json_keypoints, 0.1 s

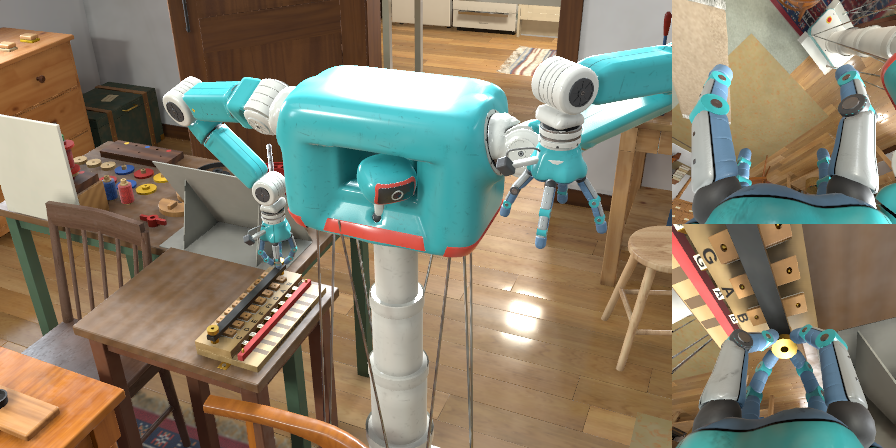R -93 -373 81, -1 1 -100, -88 -47 1, 22, tips 0 -17 123, 18 0 122, 0 18 123, -18 0 123. L 269 379 559, 0 0 -100, 1 -100 0, 126, tips 0 73 123, 73 0 123, 0 -73 123, -73 0 123. Base. Camera 1318 573 1162, -76 -41 -50, -45 89 -6
{"right": {"points": [-91.3, -373.5, 201.5, -74.1, -362.8, 81.3, -111.2, -382.6, 81.6], "thumb": [0.0, -17.0, 123.3], "index": [18.1, 0.0, 122.3], "middle": [0.0, 18.4, 123.1], "ring": [-17.6, 0.0, 122.8]}, "left": {"points": [268.8, 378.7, 678.9, 269.7, 306.2, 558.6, 268.8, 452.3, 559.2], "thumb": [0.0, 72.7, 123.1], "index": [72.8, 0.0, 123.1], "middle": [0.0, -72.8, 123.1], "ring": [-72.8, 0.0, 123.1]}, "base": [0.0, 0.0, 0.000]}

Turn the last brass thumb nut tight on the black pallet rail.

{"right": {"points": [-92.7, -374.7, 201.7, -79.7, -373.6, 81.6, -107.0, -373.0, 81.8], "thumb": [0.0, -4.4, 116.9], "index": [3.4, 0.0, 115.2], "middle": [0.0, 1.6, 114.8], "ring": [-1.1, 0.0, 114.8]}, "left": {"points": [268.4, 378.6, 679.0, 269.4, 306.1, 558.7, 268.5, 452.2, 559.3]}, "base": [0.2, -0.1, 0.000]}
